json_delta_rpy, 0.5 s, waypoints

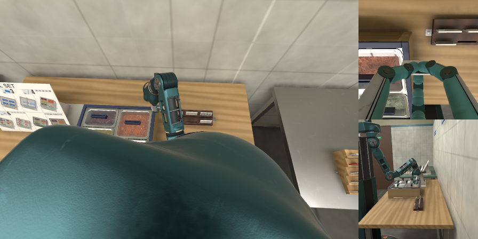R 347 298 183, -2 -1 -100, -6 -100 1, 1, tips 0 -7 152, 7 4 152, -10 6 153. Base. Camera 82 29 846, 35 20 -91, 49 -87 0

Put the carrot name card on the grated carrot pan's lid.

{"arm": {"position": {"x": -88.3, "y": 73.0, "z": 24.9}, "rotation": {"roll": -0.6, "pitch": 1.1, "yaw": 0.0}, "grip": 0.00, "thumb": {"thumb_x": 0.0, "thumb_y": 6.5, "thumb_z": -3.0}, "index": {"index_x": -10.2, "index_y": -5.5, "index_z": -6.0}, "middle": {"middle_x": 14.2, "middle_y": -8.5, "middle_z": -8.0}}, "base": {"forward": 0.1, "left": 0.0, "turn_left": 0.0}}
